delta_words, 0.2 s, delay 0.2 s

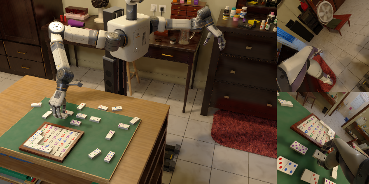R -418 935 1181, -1 100 -3, -33 -3 -94, 24, tips 15 24 125, 24 63 126, 6 63 126, -10 41 58, -21 40 53. L 507 704 1639, 0 100 0, -80 0 60, 96, tips 15 12 123, 21 -106 124, 4 -106 125, -13 -107 122, -28 -104 102. Base. Camera 1814, 1 55 84, 100 -2 0

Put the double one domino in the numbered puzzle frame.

R right 12 up 18 near 89 tipnear 4 tipleft 1 close 15t501514497i499494498m500494498r500501498l500501498 L right 0 B500500500
